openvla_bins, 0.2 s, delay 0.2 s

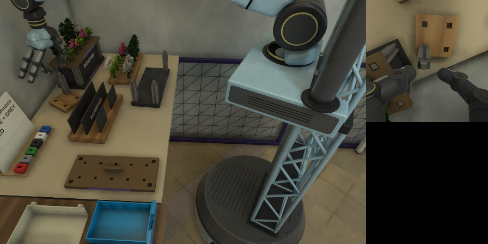R -550 -235 1031, -2 73 68, -52 57 -63, 33, tips 0 -29 176, 30 125 156, 0 27 178, -30 125 157. Base. Camera 1521, 0 -71 -70

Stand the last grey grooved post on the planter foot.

129 138 139 128 128 128 36 128 133 128 128 128 128 128 126 128 128 128 128 128 128 128
